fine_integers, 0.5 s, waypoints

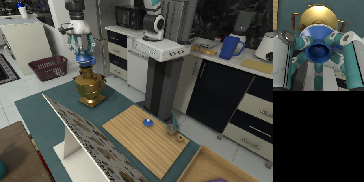R 573 74 1078, 0 0 -100, -36 -93 0, 45, tips 0 -30 146, 29 -9 146, 18 25 146, -18 25 146, -29 -9 146. Base. Camera 756 805 1341, -48 -67 -57, -83 56 3
57261,7412,107848,30882,-5698,19,4493,0,-2966,14571,2922,-942,14607,1798,2513,14608,-1771,2525,14604,-2910,-933,14605,0,0,0

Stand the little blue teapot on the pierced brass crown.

57268,7407,106279,30909,-5711,-91,2993,0,-1631,13948,971,-221,13620,647,662,13558,-663,820,13699,-899,-161,13606,14,26,0
